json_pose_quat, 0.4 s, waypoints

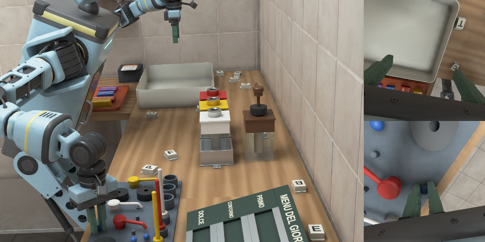R 206 -678 22, -1 0 -100, -77 -63 1, 14. L 383 404 291, 0 0 -100, -2 -100 0, 110. Base. Camera 481 -1792 684, -4 94 -33, 100 2 -6
{"right": {"position": [0.206, -0.678, 0.022], "rotation": [0.002, 0.904, -0.428, -0.002], "gripper": 0.014}, "left": {"position": [0.383, 0.404, 0.291], "rotation": [0.001, 1.000, -0.008, -0.002], "gripper": 0.110}, "base": [0.000, 0.000, 0.000]}

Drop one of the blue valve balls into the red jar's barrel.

{"right": {"position": [0.211, -0.669, 0.079], "rotation": [-0.002, 0.914, -0.405, -0.002], "gripper": 0.000}}
